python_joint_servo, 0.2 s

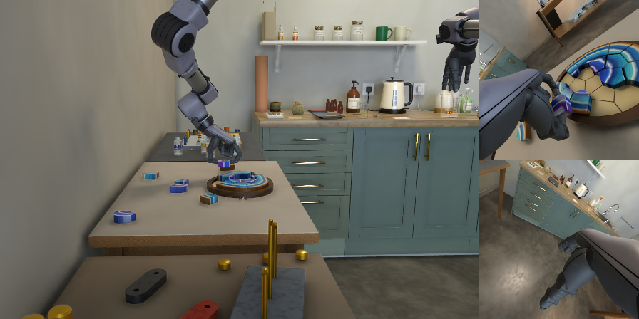R joints -32 43 136 16 -63 34, 344 -357 302, 0 0 -100, 100 0 0, 96, tips 15 -12 123, 26 105 124, 5 106 125, -16 106 122, -40 102 103. L joints -34 34 98 74 -53 -88, 174 353 52, 0 0 -100, -36 93 0, 20, tips 15 -22 108, 23 -71 109, 5 -44 63, -12 -42 56, -27 -39 51. Torso joints 742. Base. Camera -1265 -20 375, 96 21 -20, 22 -98 0
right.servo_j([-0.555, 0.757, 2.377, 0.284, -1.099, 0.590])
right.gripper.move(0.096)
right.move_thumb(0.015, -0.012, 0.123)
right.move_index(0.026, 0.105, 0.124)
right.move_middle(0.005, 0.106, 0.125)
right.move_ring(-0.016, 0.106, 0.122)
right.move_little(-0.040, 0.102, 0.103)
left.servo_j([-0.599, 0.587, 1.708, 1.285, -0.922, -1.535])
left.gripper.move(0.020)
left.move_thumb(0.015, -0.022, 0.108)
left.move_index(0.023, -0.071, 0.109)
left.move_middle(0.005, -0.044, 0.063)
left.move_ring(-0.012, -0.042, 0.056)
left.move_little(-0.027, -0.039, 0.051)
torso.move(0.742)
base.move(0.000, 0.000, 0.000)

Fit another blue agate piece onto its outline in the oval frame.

right.servo_j([-0.555, 0.757, 2.377, 0.284, -1.097, 0.590])
left.servo_j([-0.656, 0.454, 1.799, 1.127, -0.969, -1.538])
left.gripper.move(0.006)
left.move_thumb(0.016, -0.030, 0.106)
left.move_index(0.022, -0.063, 0.106)
left.move_little(-0.027, -0.040, 0.051)
